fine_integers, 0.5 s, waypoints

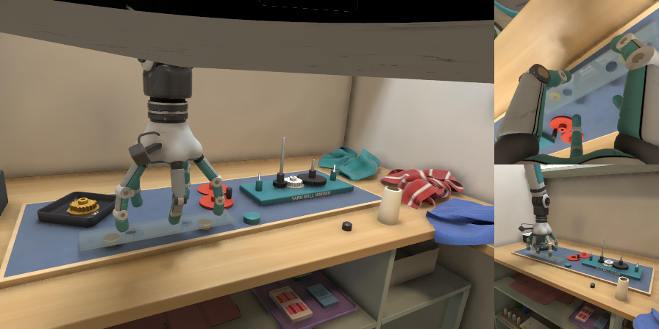R 462 264 68, 0 0 -100, 92 40 0, 98, tips 0 -27 147, 76 -25 146, 42 58 147, -42 58 147, -76 -25 146. Camera -28 181 289, 96 -8 -27, -7 -100 5
46186,26423,6798,17202,26261,31,9774,0,-2657,14671,7605,-2474,14629,4208,5838,14697,-4239,5829,14684,-7596,-2460,14637

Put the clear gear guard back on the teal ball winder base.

46261,26445,3470,17249,26296,3,9719,0,-2688,14592,7645,-2542,14614,4179,5814,14701,-4209,5806,14688,-7653,-2526,14616
